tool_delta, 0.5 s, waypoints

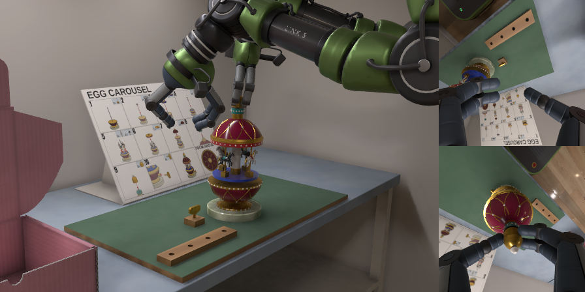R 44 165 1125, -13 99 -10, 8 -9 -99, 19, tips 0 -19 129, 12 17 130, -12 18 130. L -61 181 950, -9 94 33, -97 0 -26, 35, tips 0 27 129, 12 -26 131, -12 -25 130. Base. Camera 422, 1 22 98, 100 -3 0

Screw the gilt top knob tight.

R500499500509496554485t500506497i500495498m500495498 L500501500500500500501t500500500i500500500m500500500 B500500500
